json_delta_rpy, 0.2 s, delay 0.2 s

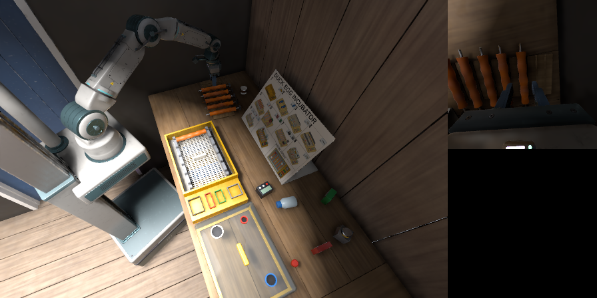R 709 19 73, 0 0 -100, 51 86 0, 39. Base. Camera 24 -708 881, 40 38 -83, 69 -73 0

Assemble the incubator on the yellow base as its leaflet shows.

{"arm": {"position": {"x": 0.1, "y": 0.3, "z": -1.1}}}
